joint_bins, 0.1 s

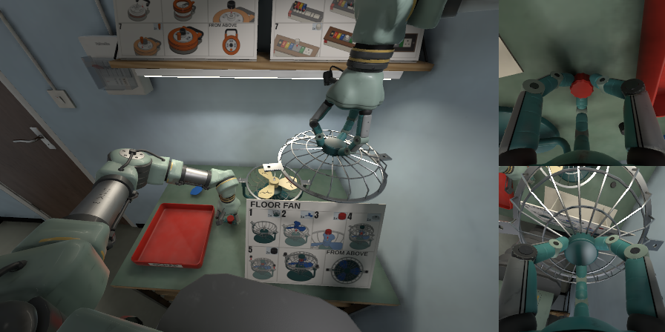R joints 136 21 -115 90 -81 105 -62, 466 -101 1330, 0 -1 -100, -6 -100 1, 41, tips 0 -29 146, 24 14 145, -25 13 145. L joints 79 34 -113 94 -122 73 161, 486 190 875, 0 0 -100, -45 89 0, 26, tips 0 21 145, 18 -10 145, -18 -11 145. Torso joints 496. Base. Head 13 41. Camera 110 19 1539, 74 17 -66, 22 -98 0

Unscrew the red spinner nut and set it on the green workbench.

128 128 128 128 128 128 128 46 128 128 128 128 128 128 128 128 128 128 128 128 128 128 128 128 39 128 144 136 146 116 139 109 117 140 128 128 128 128 128 128
